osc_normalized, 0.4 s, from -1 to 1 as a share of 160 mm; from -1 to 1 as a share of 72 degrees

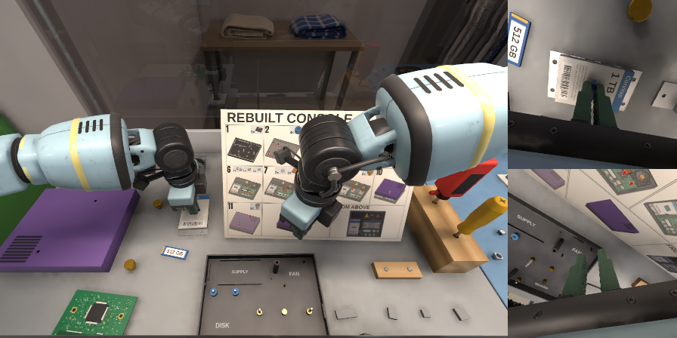R 379 -96 112, 0 0 -100, 72 -69 0, 17. L 482 154 26, 0 0 -100, 100 6 0, 5. Base. Head 0 47. Camera 161 0 523, 68 0 -74, 0 -100 0

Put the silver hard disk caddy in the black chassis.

[0.000, 0.000, 0.000, 0.000, 0.000, 0.000, 0.69, -0.042, -0.018, 0.188, 0.000, 0.000, 0.000, 1.00, 0.000, 0.000, 0.000, 0.000, 0.000]
